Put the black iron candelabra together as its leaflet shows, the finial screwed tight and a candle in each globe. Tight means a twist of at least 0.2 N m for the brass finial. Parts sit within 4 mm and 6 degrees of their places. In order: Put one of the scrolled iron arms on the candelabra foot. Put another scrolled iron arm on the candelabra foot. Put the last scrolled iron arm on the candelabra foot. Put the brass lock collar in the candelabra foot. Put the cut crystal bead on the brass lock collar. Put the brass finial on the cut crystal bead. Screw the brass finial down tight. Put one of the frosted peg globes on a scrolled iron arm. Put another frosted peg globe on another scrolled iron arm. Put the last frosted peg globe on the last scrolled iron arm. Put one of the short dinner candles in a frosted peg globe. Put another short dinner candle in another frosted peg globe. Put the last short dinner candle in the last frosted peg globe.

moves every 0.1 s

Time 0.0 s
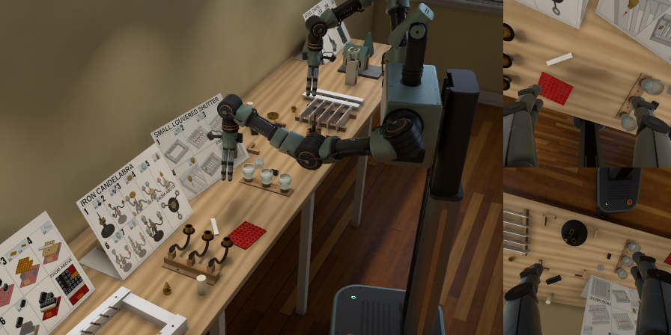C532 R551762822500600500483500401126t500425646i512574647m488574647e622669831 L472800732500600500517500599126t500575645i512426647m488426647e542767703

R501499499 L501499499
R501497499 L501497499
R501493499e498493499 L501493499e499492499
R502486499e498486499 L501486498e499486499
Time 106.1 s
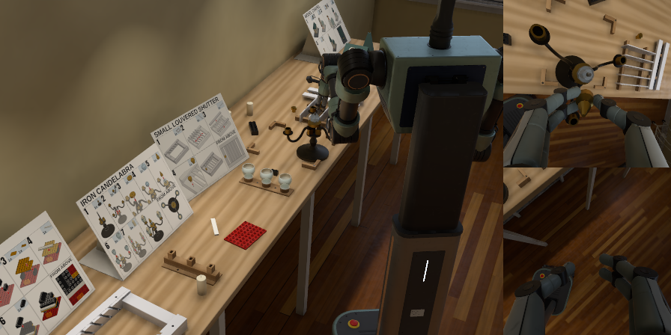C532 R675782804495594535592491539034t500474646i512526647m488525646e678771716 L562787829495593537536467587016t500516645i512483646m488483646e570764733

hold
hold
hold
hold
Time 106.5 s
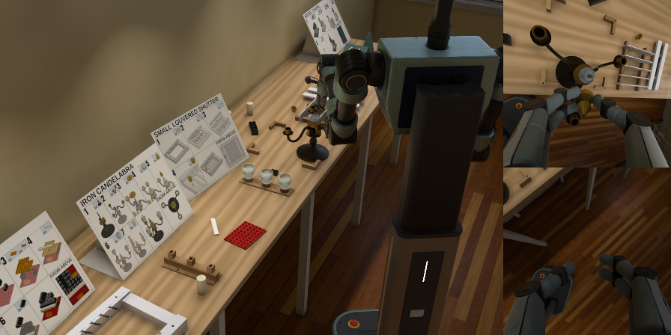C532 R674782803496594535592490538034t500474646i512526647m488525646e678771716 L561787828496592538535466587016t500516645i512483646m488483646e569764733

hold
hold
hold
hold
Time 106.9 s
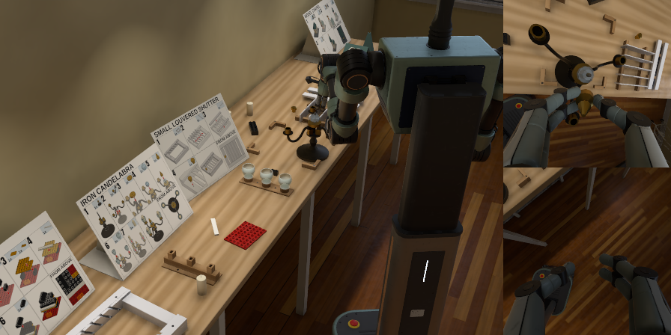C532 R675782804495594535592490538034t500474646i512526647m488525646e678771716 L562787828496592538535466587016t500516645i512483646m488483646e569764733

hold
L497502506493497498500
L494506513486493496500
L490507519482491495500
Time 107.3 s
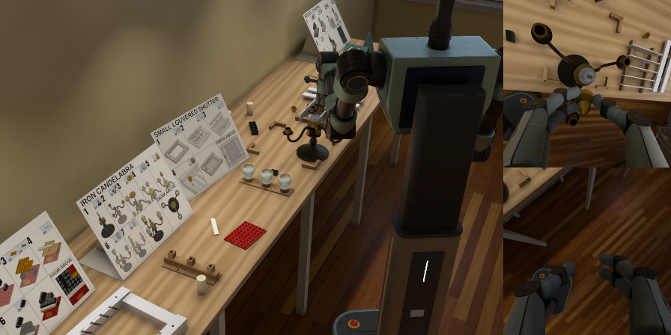C532 R675782803495594535592490538034t500474646i512526647m488525646e678771716 L561788830496595532532471590016t500516645i512483646m488483646e567760739

L490509518481490496500
L490508517482490496500
L492509513484492497500
L495509508489495498500
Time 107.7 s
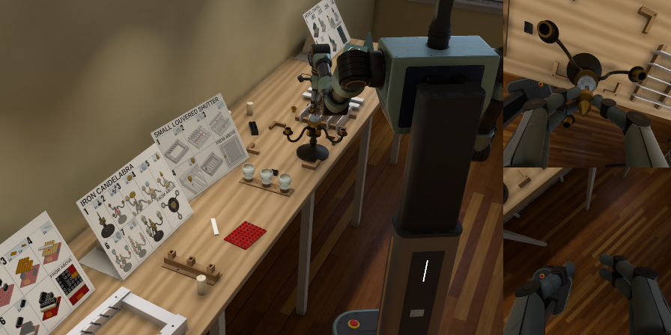C532 R675782804495594535592490538034t500474646i512526647m488525646e678771716 L557793838500600503517497598016t500516645i512483646m488483646e563746757

L498508503494497500500
L499506499
hold
hold
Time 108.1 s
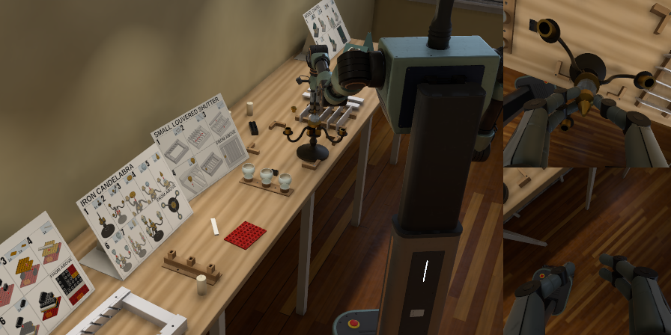C532 R675782803495594535592490538034t500474646i512526647m488525646e678771716 L556796838500600498515502599016t500516645i512483646m488483646e562741760

hold
hold
L501500499500500499500
L501501499500500498500
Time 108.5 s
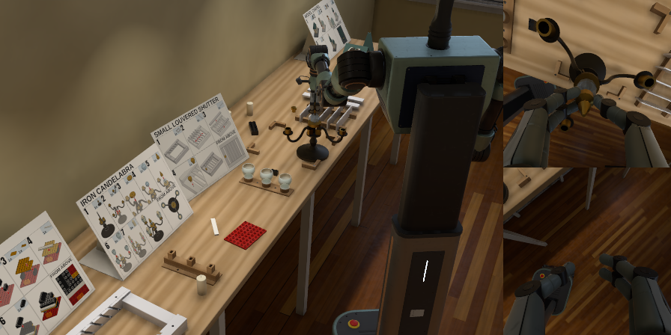C532 R675782803495594535592490538034t500474646i512526647m488525646e678771716 L556796838501600498515502599016t500516645i512483646m488483646e562741760

L501503499
L500504499
L501505499
L500504499
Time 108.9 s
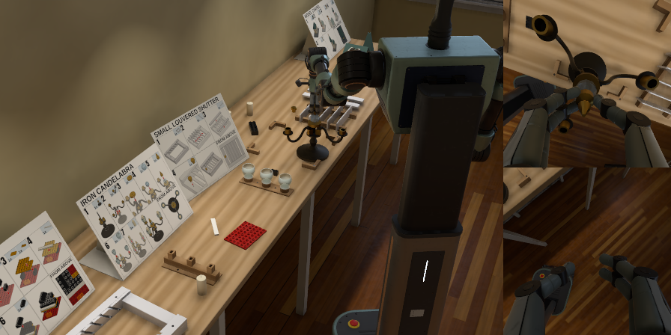C532 R675782803495594535592490538034t500474646i512526647m488525646e678771716 L556798839502600498515502599016t500516645i512483646m488483646e562741760

L501502498
L500500499
hold
hold
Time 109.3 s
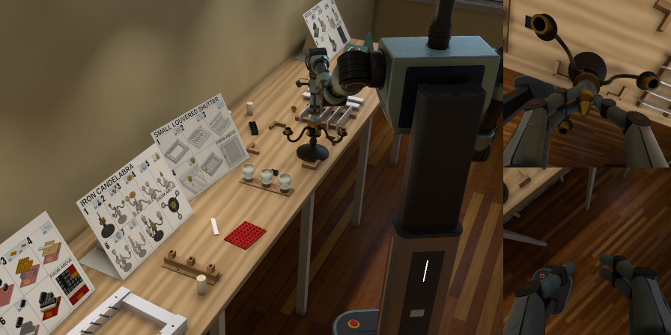C532 R675782803495594535592490538034t500474646i512526647m488525646e678771716 L556799838502600498515502599016t500516645i512483646m488483646e562741760

L501500499500523499500
L502500499500546500500t500490497i500510496m500511496
L502500498501559500500
L502500498501560500500
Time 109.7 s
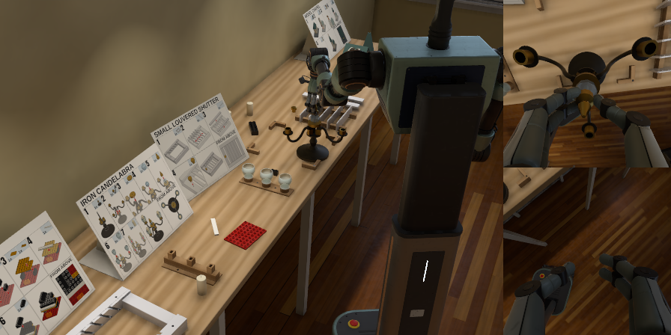C532 R675782803495594535592490538034t500474646i512526647m488525646e678771716 L557799838501600497570501572016t500516645i512483646m488483646e563741760

L502500498500559500500
L501500497500559500500
L501500497500560500500
L501500497500560500500
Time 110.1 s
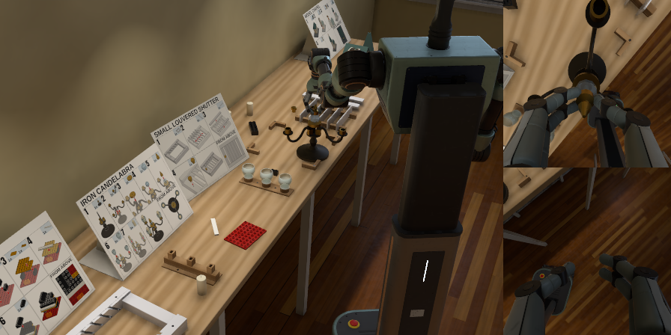C532 R675782803495594535592490538034t500474646i512526647m488525646e678771716 L557799838498600498600502497016t500516645i512483646m488483646e563742759

L501500497500560500500
L500500497501560500500
L500500497501559500500
L499500497500560500500
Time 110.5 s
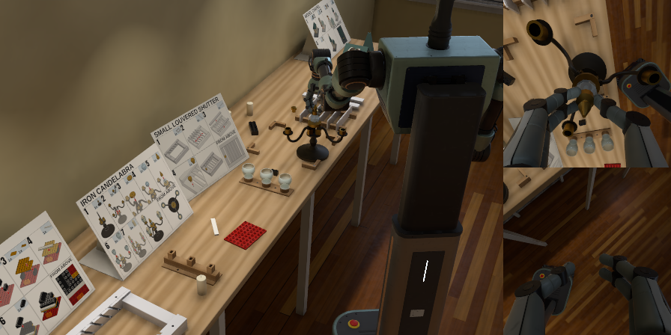C532 R675782803495594535592490538034t500474646i512526647m488525646e678771716 L557799837497600500564502423016t500516645i512483646m488483646e564745757

L499500497500560501500
L499500497500560500500
L499500498500559500500
L498500498500559500500
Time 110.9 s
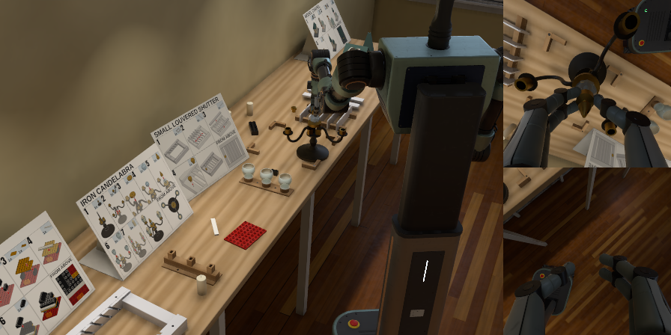C532 R675782803495594535592490538034t500474646i512526647m488525646e678771716 L556799837498600502486502401016t500516645i512483646m488483646e563746756

L498500498501559500500
L498500499501560500500
L498499499501561500500
L498499500500559500500
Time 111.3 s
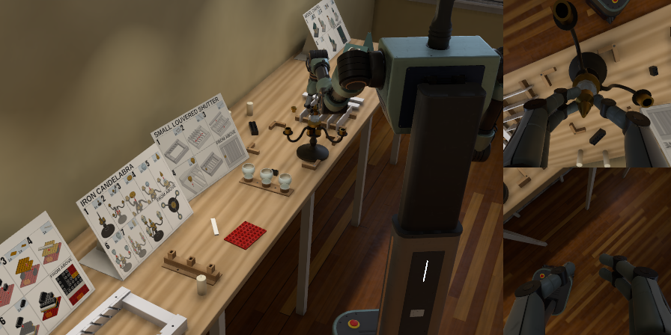C532 R675782803495594535592490538034t500474646i512526647m488525646e678771716 L556799837501600503416503445016t500516645i512483646m488483646e562746756

L499500500500559500500
L499499500501559500500
L499499501501560500500
L500499501501560500500
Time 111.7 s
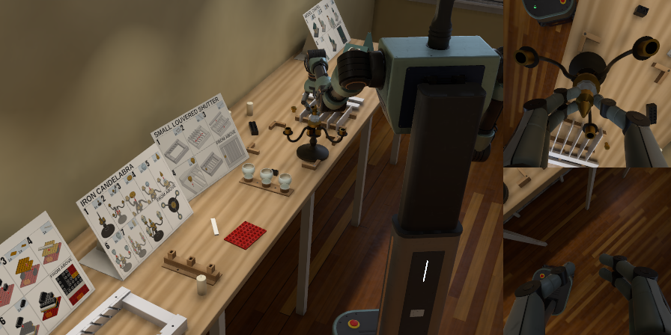C532 R675782803495594535592490538034t500474646i512526647m488525646e678771716 L556799838503600502403502526016t500516645i512483646m488483646e561745757

L500499501501559500500
L500499501501559500500
L501499501500560500500
L501499500500556500500
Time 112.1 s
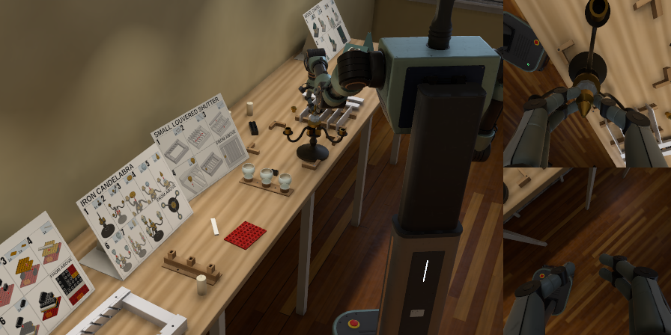C532 R675782803495594535592490538034t500474646i512526647m488525646e678771716 L556799838503600499454503589016t500516645i512483646m488483646e561743759

L501499500501537500500
L500499499501515500500
L500499499
hold
Lt500492497i500507498m500508497
L500500499500499500500t500497499i500502499m500503499
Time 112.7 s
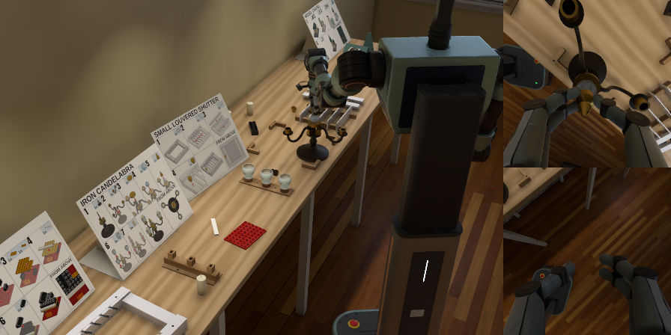C532 R675782803495594535592490538034t500474646i512526647m488525646e678771716 L556799838503600499475502597016t500516645i512483646m488483646e561742759

L500500499500497500500t500501500i500499500m500499500
L500500499500493500500t500502500i500498500m500498500
L500500499499487500500t500504500i500497500m500497500
L501499498499470501500t500504500i500496500m500496500
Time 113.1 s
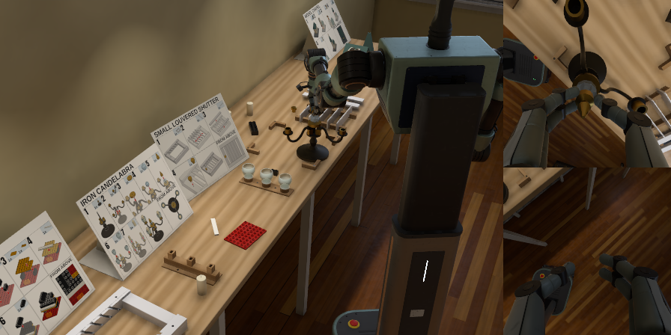C532 R675782803495594535592490538034t500474646i512526647m488525646e678771716 L556799838503600499468502595020t500518646i512481646m488480646e561742759

L501499499499453501500t500507500i500494500m500494500
L501499498499444501500i500494500m500496500
L500499498499441501500i500498501m500499501
L500499497499440502500t500501500
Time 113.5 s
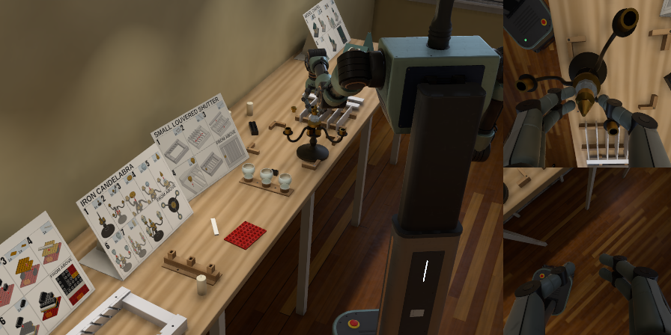C532 R675782803495594535592490538034t500474646i512526647m488525646e678771716 L556799838502600499412502547033t500525646i512475646m488475646e562743759

L501499498499440501500
L501499498500441501500
L501499498500440501500
L501499498500442501500
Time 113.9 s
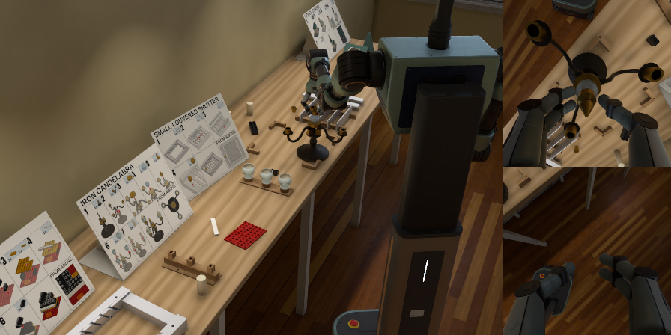C532 R675782803495594535592490538034t500474646i512526647m488525646e678771716 L556800838501600500406501466032t500525646i512476647m488476647e562744758

L500499498500441500500
L500499499500441500500
L499499499500441500500
L500498499500442500500
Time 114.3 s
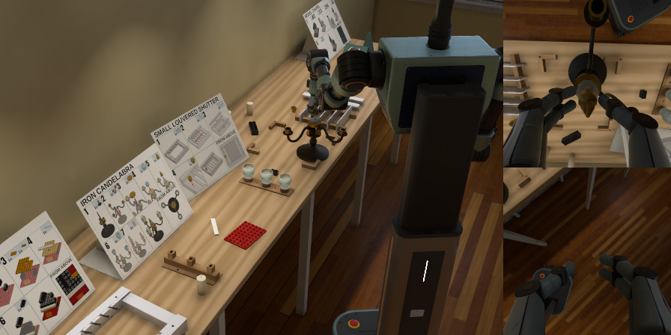C532 R675782803495594535592490538034t500474646i512526647m488525646e678771716 L556800838500600500462500408032t500525646i512476647m488476647e563744758

L500499498500441500500
L500499498500441500500
L500499499500440499500
L501498499500441499500
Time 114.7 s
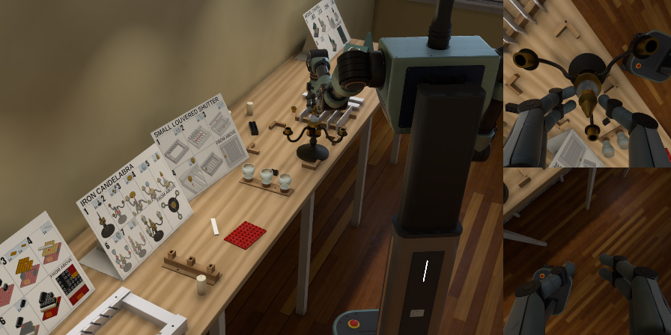C532 R675782803495594535592490538034t500474646i512526647m488525646e678771716 L556800838500600500543500410032t500525646i512476647m488476647e562744758

L500498499499441500500
L500499498499442500500
L500499499500440500500
L500499499500440500500
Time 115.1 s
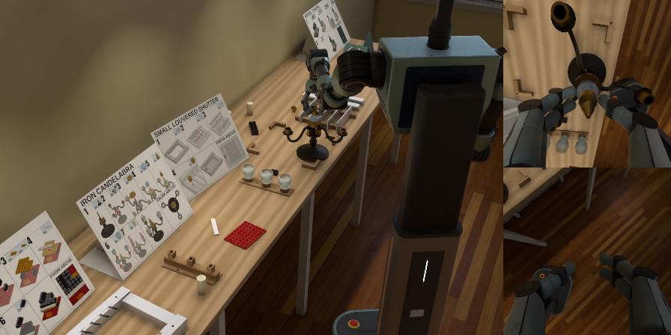C532 R675782803495594535592490538034t500474646i512526647m488525646e678771716 L556800838501600500596499471032t500525646i512476647m488476647e562744758

L500499499500441500500
L500499498500440500500
L501499498500440500500
L501498499500441500500
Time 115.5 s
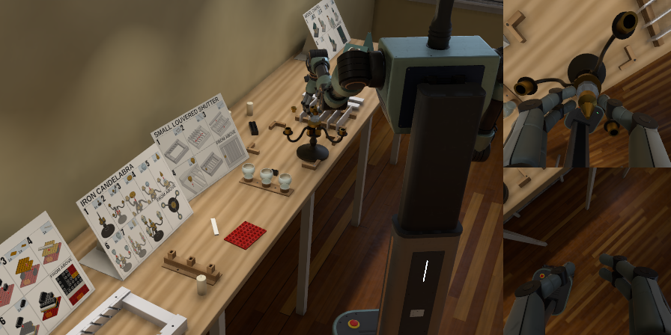C532 R675782803495594535592490538034t500474646i512526647m488525646e678771716 L556800838501600500585499552032t500525646i512476647m488476647e562744758

L501499499499442500500
L500499499499442500500
L500499499500445500500
L500498499500463500500
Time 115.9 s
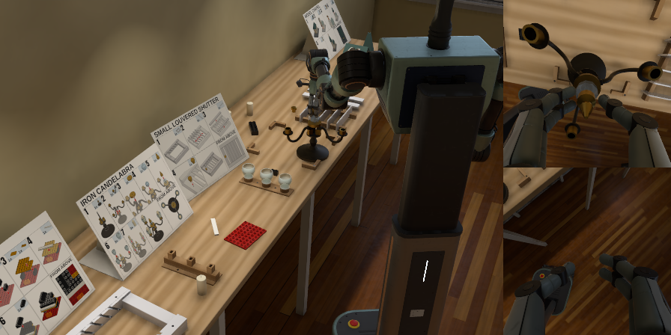C532 R675782803495594535592490538034t500474646i512526647m488525646e678771716 L556800838500600500522500598032t500525646i512476647m488476647e562744758

L500499498500485500500
hold
hold
Lt500496500i500505500m500505500
Lt500495500m500506500
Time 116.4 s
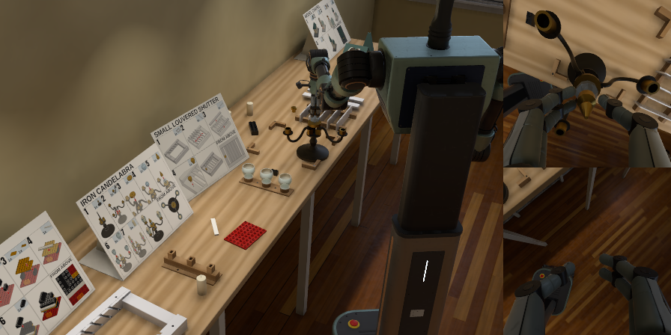C532 R675782803495594535592490538034t500474646i512526647m488525646e678771716 L556800838501600500509500600031t500524646i512476647m488477647e562744758

Lt500495500i500505500m500506500
Lt500495500i500506500m500506500
Lt500495500i500505500m500506500
Lt500499500i500506500m500501500
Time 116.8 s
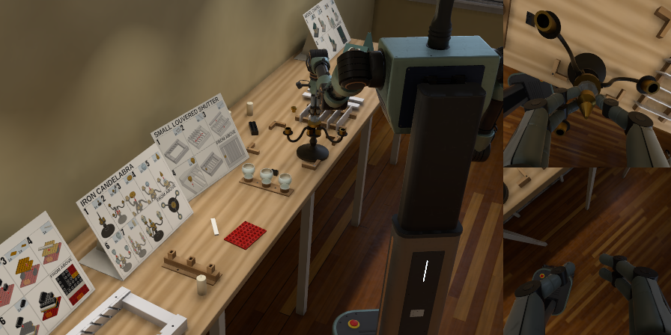C532 R675782803495594535592490538034t500474646i512526647m488525646e678771716 L556800838501600500509500600020t500520646i512483647m488482648e562744758

Li500506500m500501499
Lt500489496i500507497m500510496
Lt500480491i500513494m500517493
Lt500479491i500513494
L500498499500503500500m500516494
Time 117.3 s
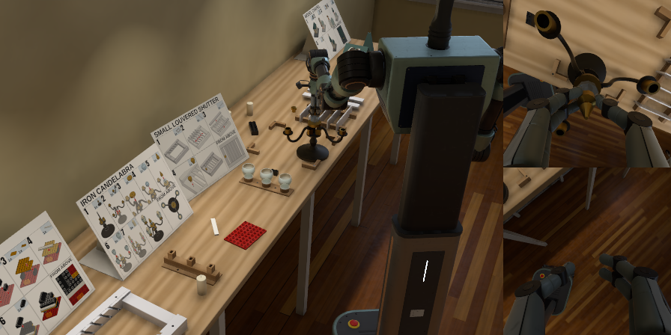C532 R675782803495594535592490538034t500474646i512526647m488525646e678771716 L556800838501600500509500600016t500518645i512486646m488484647e562744758

L500498499500523500500t500481492
L501498499501545500500
L501498499501557500500
L501498499501561500500
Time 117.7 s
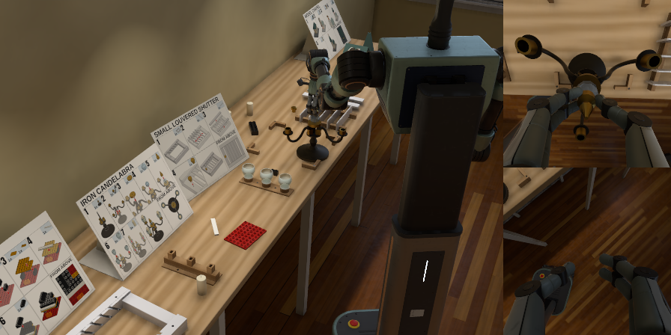C532 R675782803495594535592490538034t500474646i512526647m488525646e678771716 L556800838501600500556500583016t500518645i512486646m488484647e562744758

L500498499500561500500t500479491i500514494m500518493
L500498499500560500500t500477489i500516493m500520492
L500498499501560500500t500474488i500518492m500522491
L500498498501560500500m500521491
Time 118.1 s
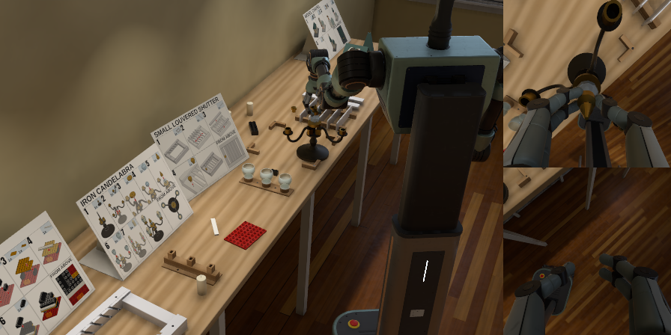C532 R675782803495594535592490538034t500474646i512526647m488525646e678771716 L557800838500600499599500512016t500518645i512486646m488484647e563743758

L500498498501561500500
L500498499500559500500
L500498499500561500500
L499498499501561500500
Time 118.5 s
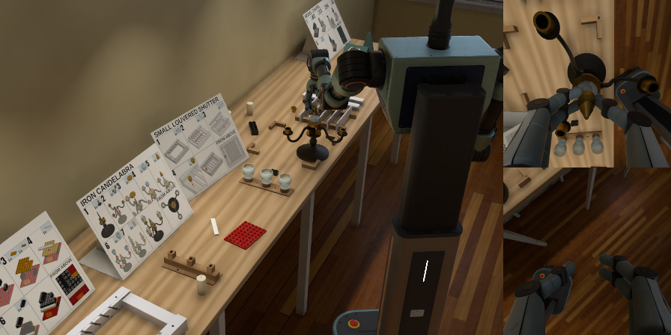C532 R675782803495594535592490538034t500474646i512526647m488525646e678771716 L557800838500600499574500433016t500518645i512486646m488484647e563744758

L499498499501560500500
L499498499500561500500
L499498499500561500500
L499498499500560500500
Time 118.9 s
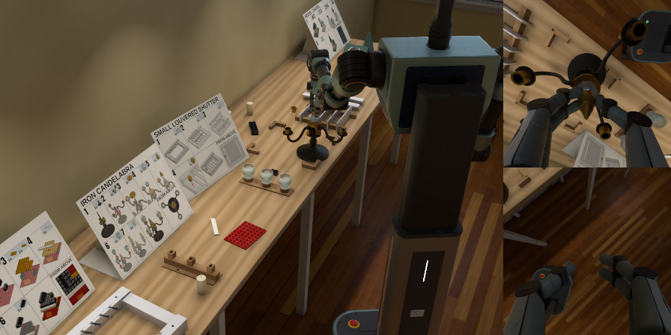C532 R675782803495594535592490538034t500474646i512526647m488525646e678771716 L557800837500600500498500400016t500518645i512486646m488484647e563744758

L499498499501559500500
L500498500501560500500
L500498500500560500500
L500498500500561500500
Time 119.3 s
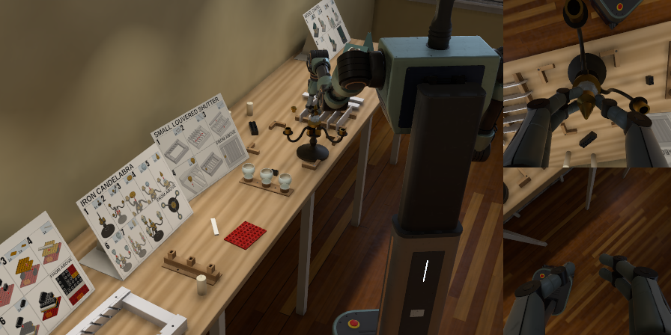C532 R675782803495594535592490538034t500474646i512526647m488525646e678771716 L556800837500600500424500435016t500518645i512486646m488484647e563744758

L500498500500561500500
L500498500501561500500
L500498500501559500500
L500498500500561500500
